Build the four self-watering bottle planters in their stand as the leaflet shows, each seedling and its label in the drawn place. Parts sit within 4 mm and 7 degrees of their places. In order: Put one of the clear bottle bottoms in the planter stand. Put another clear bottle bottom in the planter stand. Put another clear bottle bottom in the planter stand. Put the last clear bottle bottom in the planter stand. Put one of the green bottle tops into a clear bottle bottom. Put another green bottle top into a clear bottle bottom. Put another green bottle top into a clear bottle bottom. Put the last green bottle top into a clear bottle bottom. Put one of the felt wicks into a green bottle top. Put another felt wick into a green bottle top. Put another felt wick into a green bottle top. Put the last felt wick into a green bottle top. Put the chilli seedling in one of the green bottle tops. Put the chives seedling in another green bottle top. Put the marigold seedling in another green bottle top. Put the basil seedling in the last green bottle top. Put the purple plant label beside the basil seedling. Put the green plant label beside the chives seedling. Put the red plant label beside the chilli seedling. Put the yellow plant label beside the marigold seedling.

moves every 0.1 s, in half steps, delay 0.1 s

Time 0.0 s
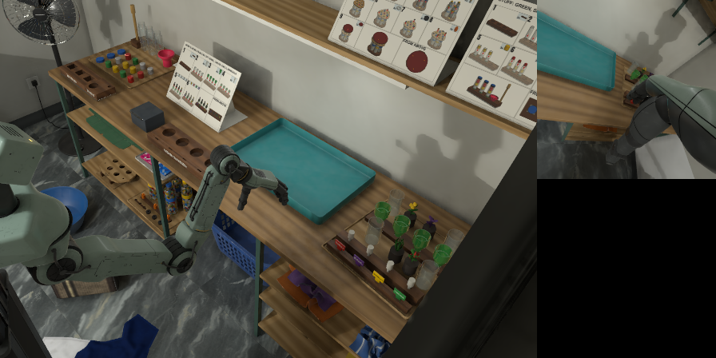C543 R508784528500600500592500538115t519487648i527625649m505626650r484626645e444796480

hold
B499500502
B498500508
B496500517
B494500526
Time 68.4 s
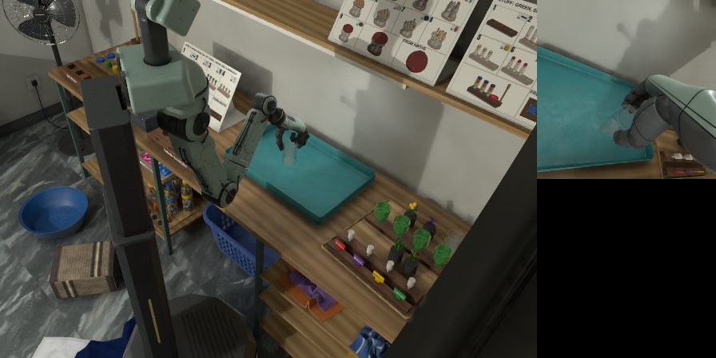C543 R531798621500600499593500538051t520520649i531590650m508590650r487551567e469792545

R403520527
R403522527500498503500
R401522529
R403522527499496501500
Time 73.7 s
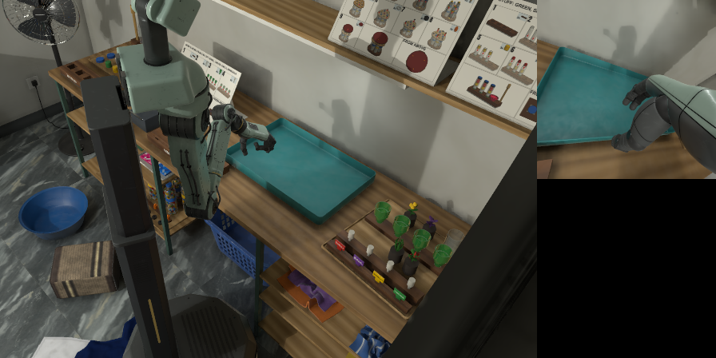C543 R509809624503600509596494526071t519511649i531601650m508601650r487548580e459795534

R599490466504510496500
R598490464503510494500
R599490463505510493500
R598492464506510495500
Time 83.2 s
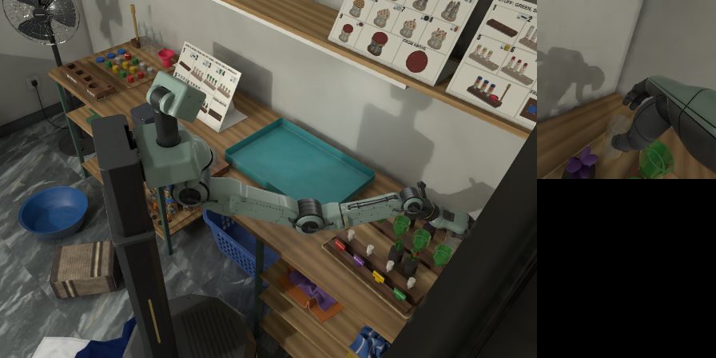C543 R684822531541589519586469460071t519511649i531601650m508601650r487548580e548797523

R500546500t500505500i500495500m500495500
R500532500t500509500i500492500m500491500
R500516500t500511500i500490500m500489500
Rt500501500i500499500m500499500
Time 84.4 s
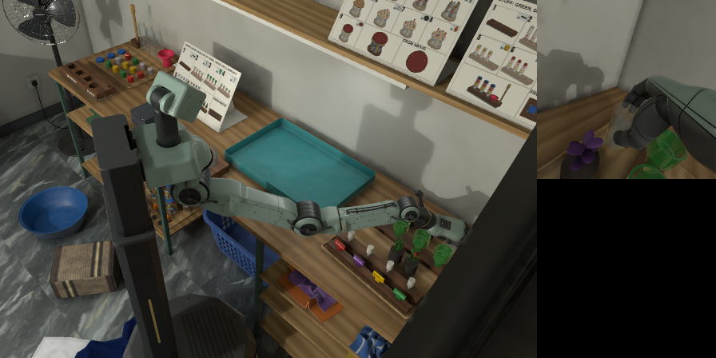C543 R683830530541589519586469460054t520519649i531593650m508592650r487549572e547799523

hold
Ri500492499r500501497
R500498500
R500478500
R499452501r500501498
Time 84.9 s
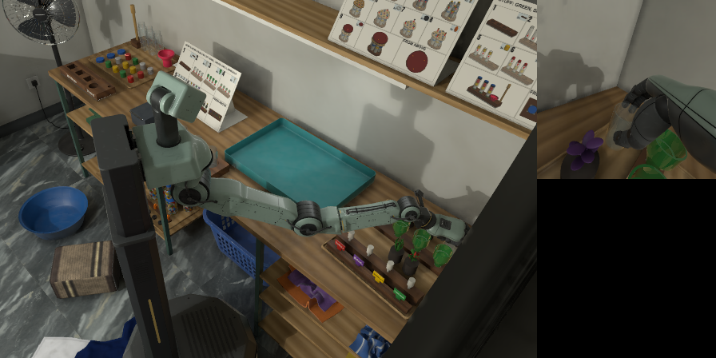C543 R683829530541589519586469460054t519519649i531593650m508591650r487550569e547799523

R496420504
R491402508
R481394515500498500500
R468400524
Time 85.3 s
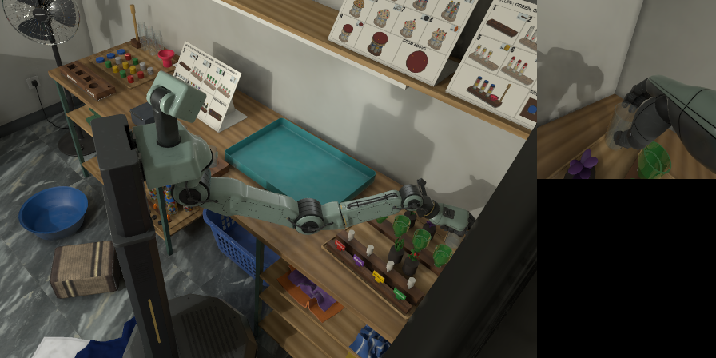C543 R682811532541589519586469460054t519519648i531593650m508591650r487551567e549796524

R455412536499496501500
R441426549500494503500
R430446557501494501500
R422464563500494500500
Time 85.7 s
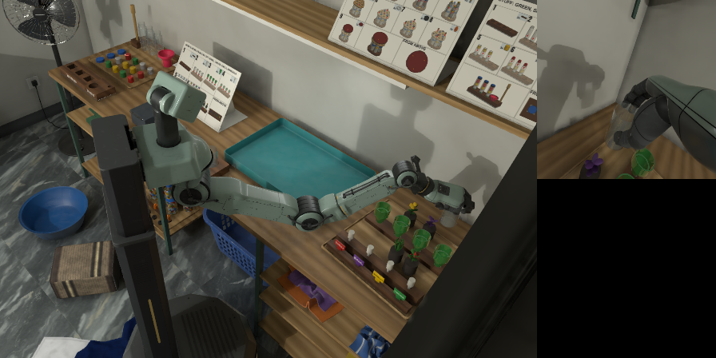C543 R671792541541589520587468463054t519519648i531593650m508591650r487551567e547800529

R418478567500494503500t502513499r500501500
R417486569500494503500
R415492570500494503500
R416494572500492503500
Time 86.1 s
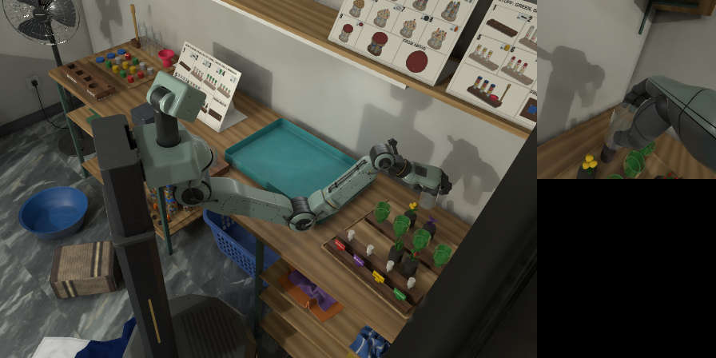C543 R654788553540589522588468466054t519519649i531593650m508591650r487552567e542807535

R418496570500492503500
R416500572500494503500
R416502572500494503500
R418502573500494503500
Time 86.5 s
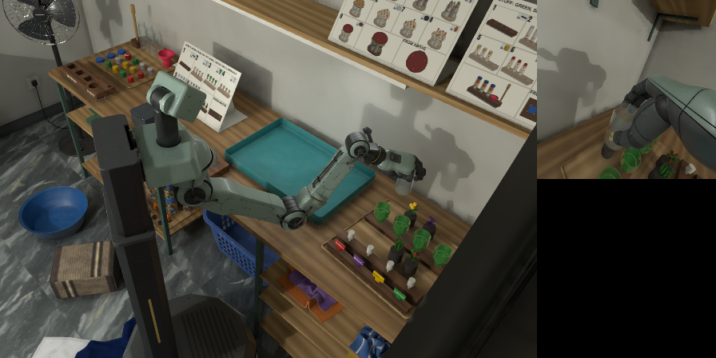C543 R633787571539589524590468470054t520519649i531593650m508591650r487552567e533816547

R416502572500494503500
R416504572500494503500
R416504572499494501500
R416506572499494501500
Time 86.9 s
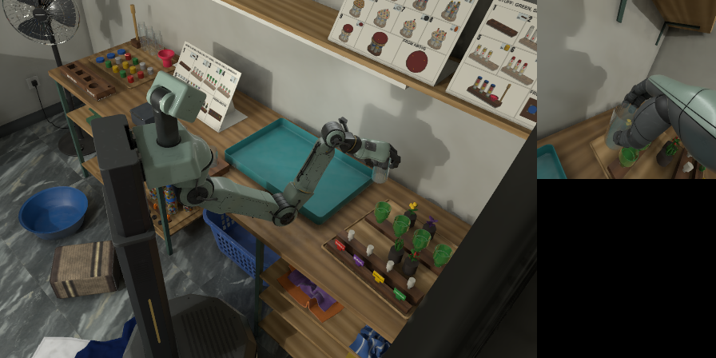C543 R617787584538589525591468474054t520519649i531593650m508591650r487552567e526820554

R416506572500494503500
R418506570500494503500
R428504561499494501500
R446504547499494501500
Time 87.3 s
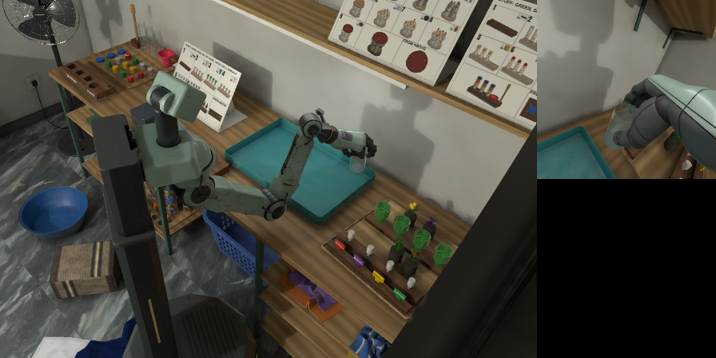C543 R596788601537589527592468478054t520519649i531593650m508591650r487552567e514825566

R469504526
hold
hold
hold
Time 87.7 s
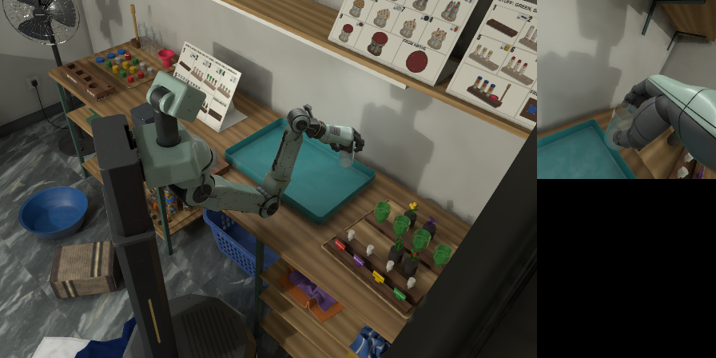C543 R590788606536589527593469480054t520519649i531593650m508591650r487552567e512825568

R479498522501498501500
R454496545501496501500
R437494561500494500500
R428494572500494500500
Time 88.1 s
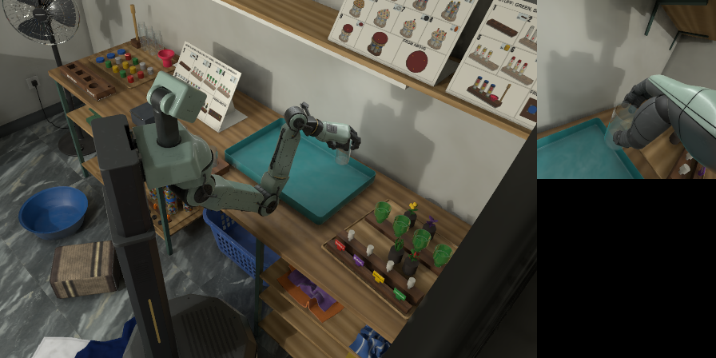C543 R583788612535589528593469482054t520519649i531593650m508591650r487552567e508825573

R422494575499492501500
R421496573499492501500
R421498570500492500500
R419500572500490500500
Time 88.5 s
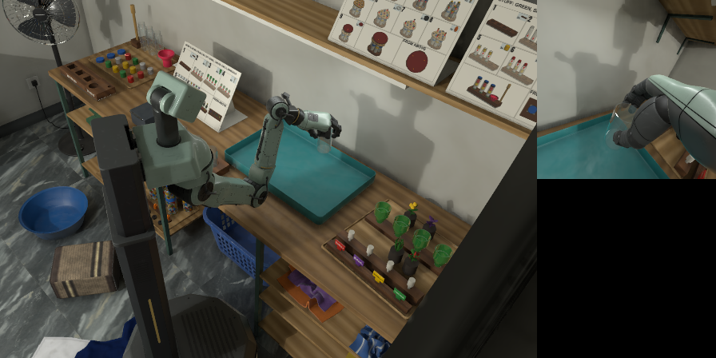C543 R566787629533590530594469487054t520519649i531593650m508591650r487552567e496824583

R418500570500490500500
R417500566499492501500
R415500565500492503500
R414500563501490501500
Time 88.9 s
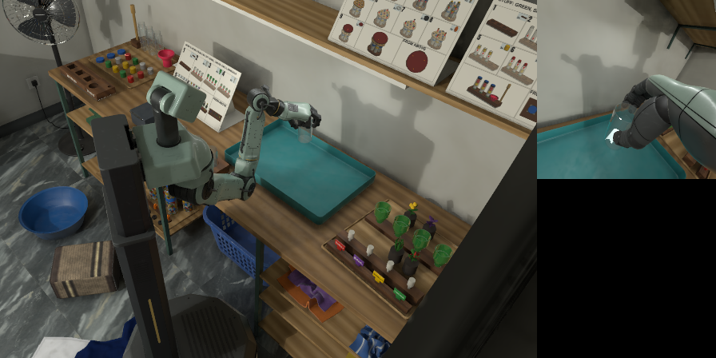C543 R549787642532590531595469493054t520519649i531593650m508591650r487552567e487824589

R413502562500490500500
R410502559500492500500
R409502557500492500500
R409504554501492501500
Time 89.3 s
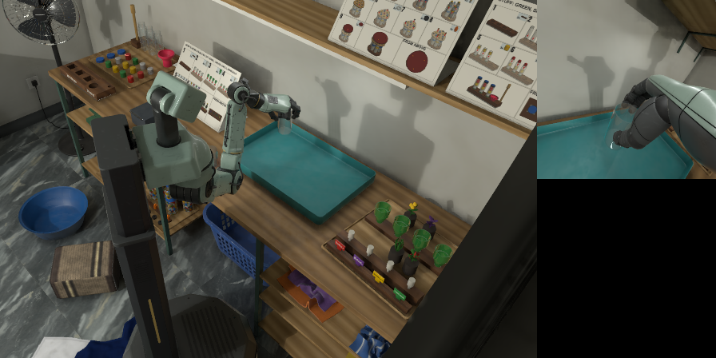C543 R529787656529590533595469499054t520519649i531593650m508591650r487552567e474823595

R409504552501492501500
R406504549499492501500
R403504548499492501500
R402504547500492500500
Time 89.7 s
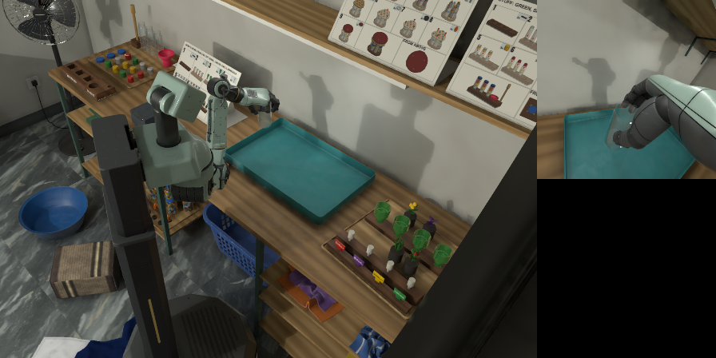C543 R508788668527590535595470504054t520519649i531593650m508591650r487552567e461821598

R402506544501492501500
R402508541501492501500
R402508539500494500500
R401510537500494500500
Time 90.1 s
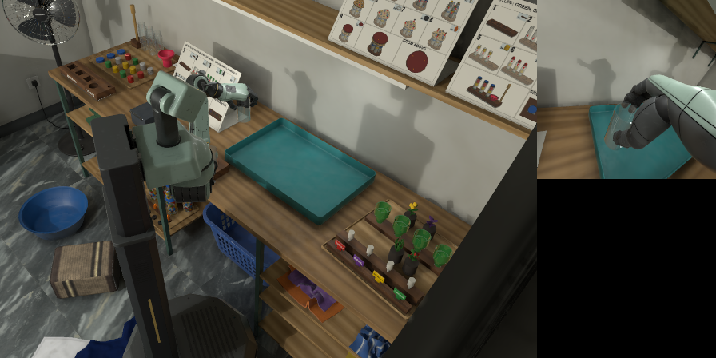C543 R486789678525590536595470510054t520519649i531593650m508591650r487552567e447819600

R401512537500494500500
R400514536500494503500
R400516533500494503500
R401518531500494500500
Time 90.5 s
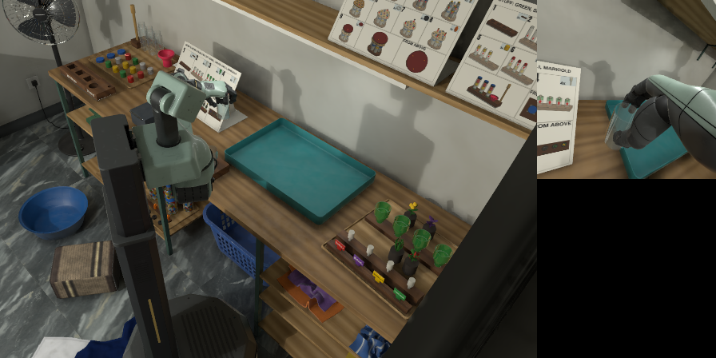C543 R460793687523590537594470514054t520519649i531593650m508591650r487552567e432814601

R400522530500492500500
R398524526501492501500
R399528523501494501500
R400534519501494501500
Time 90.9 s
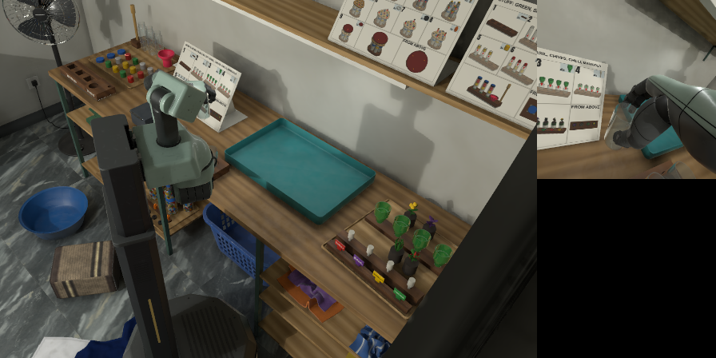C543 R438798693522590538594470518054t520519649i531593650m508591650r487552567e421810599

R403540513501492501500
R405546506499492501500
R408552498499494501500
R414554492501494501500
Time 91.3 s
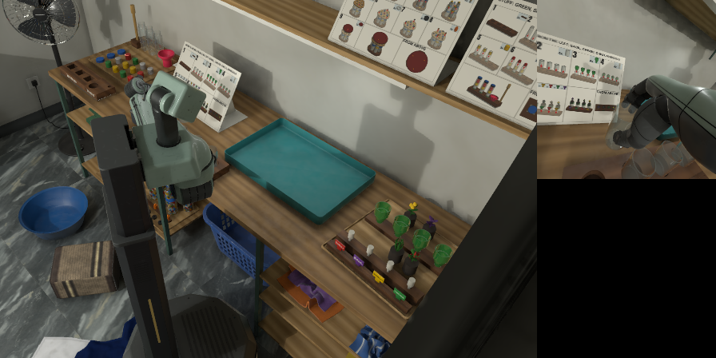C543 R416808695520590538593470523054t520519649i531593650m508591650r487552567e411809596

R433548489501494501500
R452534490
R476516495
R494504497
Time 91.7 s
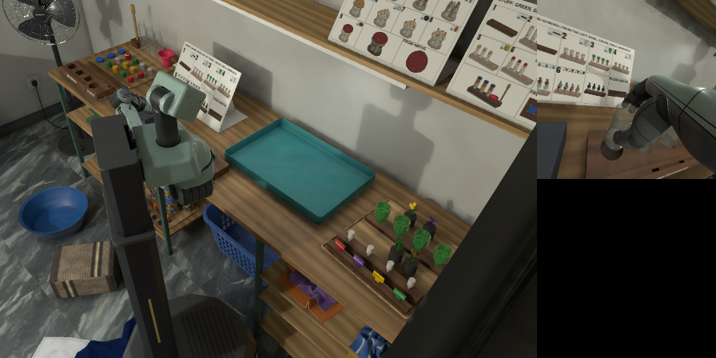C543 R403817693519590539592470525054t520519649i531593650m508591650r487552567e407810592

hold
hold
hold
Rt502514498i498493500
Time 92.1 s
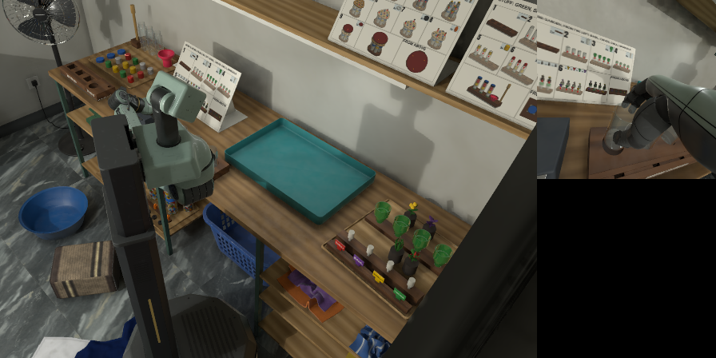C543 R402817693518590539592470525054t520519649i531593650m508591650r487552567e407810592

hold
hold
R500512500500498500500
R500526500
